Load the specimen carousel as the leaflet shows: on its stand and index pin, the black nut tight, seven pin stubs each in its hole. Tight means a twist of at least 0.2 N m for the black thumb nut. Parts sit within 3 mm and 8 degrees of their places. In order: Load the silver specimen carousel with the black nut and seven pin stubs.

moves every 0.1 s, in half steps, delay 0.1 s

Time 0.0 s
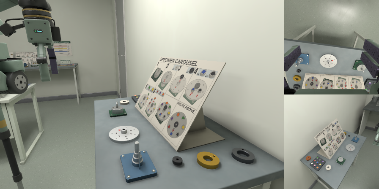C517 R434518361500600500459500591120e355498345

hold
B501497498
B504491493
B507481487
B511472481
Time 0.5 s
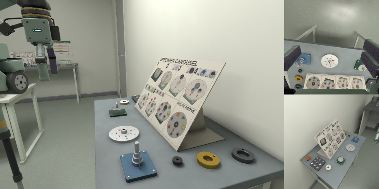C517 R434518360500600500460500591120e356498343

B513465477
B514462474
B514463474
B514465475
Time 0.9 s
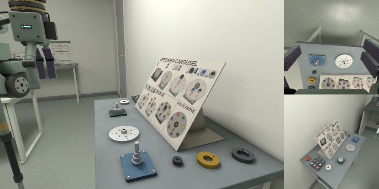C517 R442518339500600500466500594120e361498330

B512470479
B508478485
B504488492
hold
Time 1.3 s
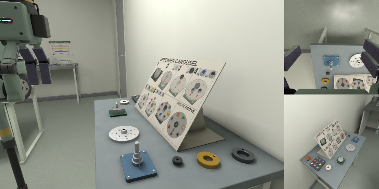C517 R447518322500600500471500596120e366498317

hold
hold
hold
hold
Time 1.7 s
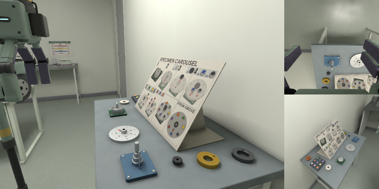C517 R447518322500600500471500596120e366498316

hold
R509506513500492500460
R520516531500480500460e516506497
R536528554500464500460e528498500
R545536569500454500460e536492504
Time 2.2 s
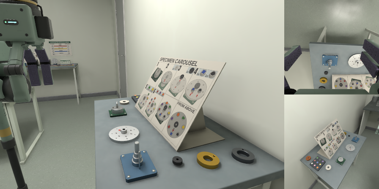C517 R449519325500600500465500594117e368498316

R554540585500446500460e550500501
R556542586500444500460e564512498
R558544588500444500460e574522497
R556546586500444500460e578526501
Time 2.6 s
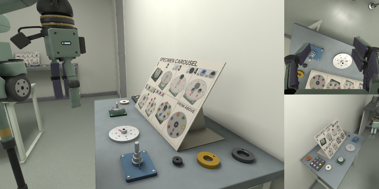C517 R459527340500600500435500576084e378498316

R556544586502444500468e579524507
R556544586502442500500e581524511
R556544586502442498500e583524516
R556550586500444498500
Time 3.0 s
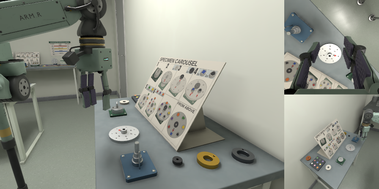C517 R470536358499600500410500544047e395503317

R552556581500456498500
R545558569500472498500
R527554544502486500500e537522512
R511542519
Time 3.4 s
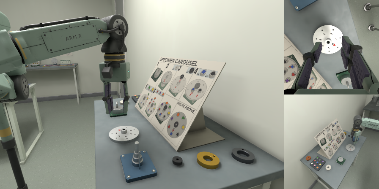C517 R480546373500600499401500515042e412509322

R502524502
R500508500
hold
R500500500
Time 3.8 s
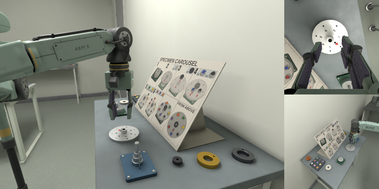C517 R483553377500600500401500512042e414511322

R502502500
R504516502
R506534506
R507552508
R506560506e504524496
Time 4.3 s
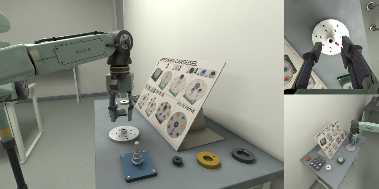C517 R483555377500600500401500512042e414513322

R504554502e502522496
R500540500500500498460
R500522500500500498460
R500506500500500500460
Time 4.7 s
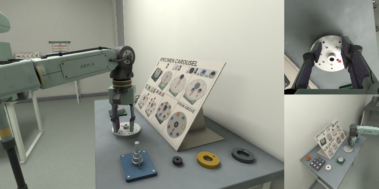C517 R484567378500600500401500512042e415518321

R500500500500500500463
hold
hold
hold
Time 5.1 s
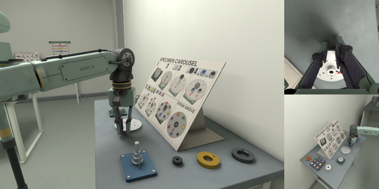C517 R484568378500600500401500512012e415519321

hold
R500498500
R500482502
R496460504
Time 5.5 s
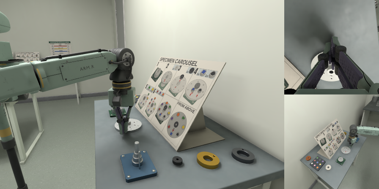C517 R484568378500600500401500512000e415518321

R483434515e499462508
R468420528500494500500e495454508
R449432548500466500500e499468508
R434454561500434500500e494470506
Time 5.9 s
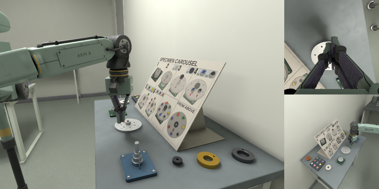C517 R481556381501600500401501510000e414512322

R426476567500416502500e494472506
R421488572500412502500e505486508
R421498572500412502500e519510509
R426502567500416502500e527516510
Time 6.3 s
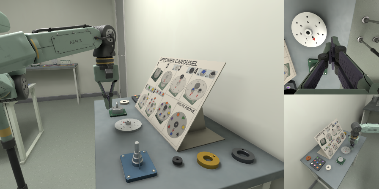C517 R466549394501600500408501460000e414507323

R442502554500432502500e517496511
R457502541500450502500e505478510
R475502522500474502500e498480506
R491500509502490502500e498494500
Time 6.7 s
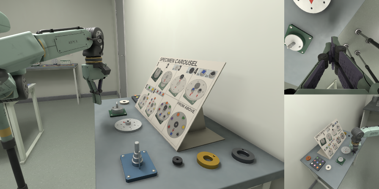C517 R454550406501600499438500422000e417506326

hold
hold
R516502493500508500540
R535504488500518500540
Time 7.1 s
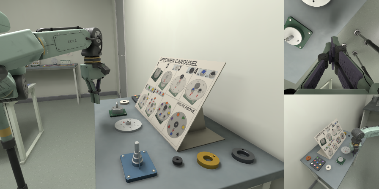C517 R453549407500600500442500419000e417505326

R563504480500530500540
R584506472500540500539e511492511
R598508465500546500500e515490515
R600512465500546498500e521496517
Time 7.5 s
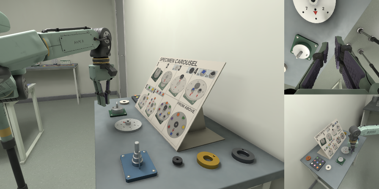C517 R464550403500600500427500432019e418505327

R596520467500536498500e525504516
R582530474500524498500e527512514
R551536483e518516507
R524534492
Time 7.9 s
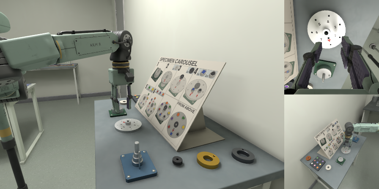C517 R483554396499600500412499452042e423506330

R506522498
hold
hold
R498500500
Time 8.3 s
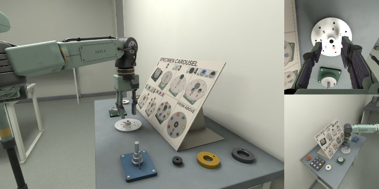C517 R486559395500600500412500453042e424508330

R500504500
R502518500500502500500
R504534500
R502542500
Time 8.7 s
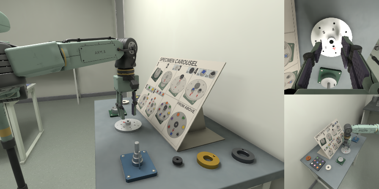C517 R486560395500600500411500454042e424509330

R502540500500500500460e502514498
R500526500500500500460
R500510500500500500460
R500500500
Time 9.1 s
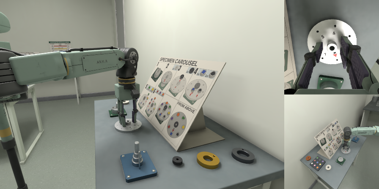C517 R487568395500600500411500454038e425512329

hold
hold
hold
hold
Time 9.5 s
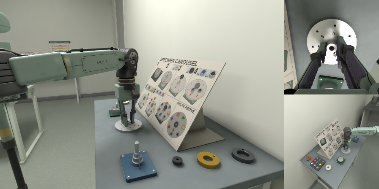C517 R487568395500600500411500454021e425512329

R500496500
R500482500
R496462502
R487438509
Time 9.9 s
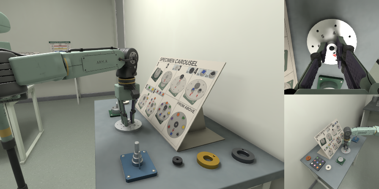C517 R487567395500600500411500454020e425512329

R473424516500502500500e488458507
R469438518500522500500e486456507
R467460518500544500500e484458505
R469478518500564500500
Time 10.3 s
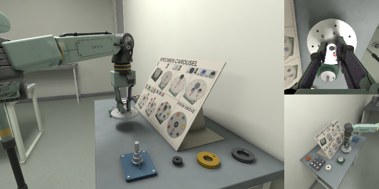C517 R482554398500600500409500459020e423505330

R469482518500576500500e494490500
R469486520500584500500
R469490518500584502500e498496500
R469492518500584502500e496494500
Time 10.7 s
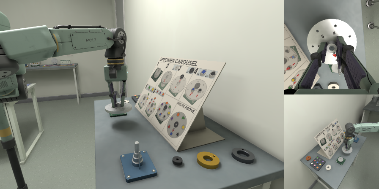C517 R476551402501600500400501509020e421501331

R467494518500586500500e494492500
R467496518500584500500e496498498
R467496520500582500500e498496500
R467498520502584500500e502506500
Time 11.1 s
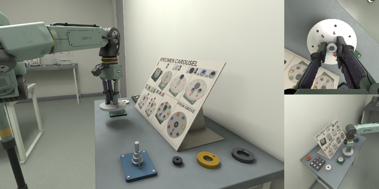C517 R469550405501600499422501563020e420499331

R469498518500584500500e500498500
R467498518500584502500e504504500
R467498518500584502500e500494502
R467500520500584500500e502502500
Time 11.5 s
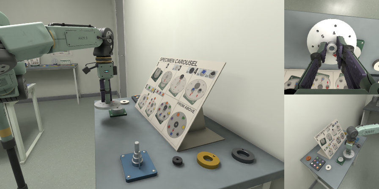C517 R464550409501600499464501593020e420499331

R467498520500584500500e498492502
R467498520502584500500e504502502
R467498518500586500500e506504502
R469500518500584500500e506502504
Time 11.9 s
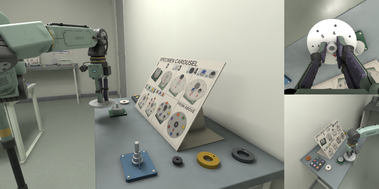C517 R457550413500600500523500597020e420499331

R467500520500584500500e504496506
R467498520500584500500e502492504
R467498520502582500500e508504505
R469498518502580500500e502492506
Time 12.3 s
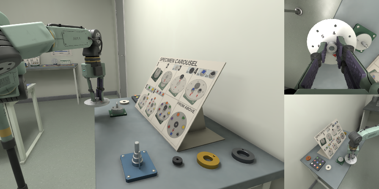C517 R449550417501600499578500563020e421498332

R475498516500570502500
R485498509500544502500
hold
hold
